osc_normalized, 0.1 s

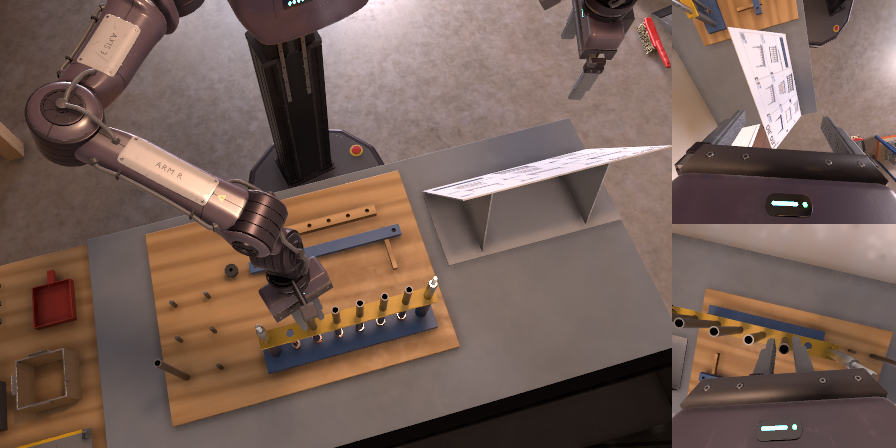R 586 -250 227, 34 4 -94, 11 -99 0, 23. L 464 299 475, 0 0 -100, -86 50 0, 110. Base. Camera 831 -284 1216, -36 15 -92, 45 89 -3

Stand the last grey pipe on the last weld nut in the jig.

[-0.015, -0.020, 0.062, 0.000, 0.000, 0.000, 0.45, 0.000, 0.000, 0.000, 0.000, 0.000, 0.000, -1.00, 0.000, 0.000, 0.000]
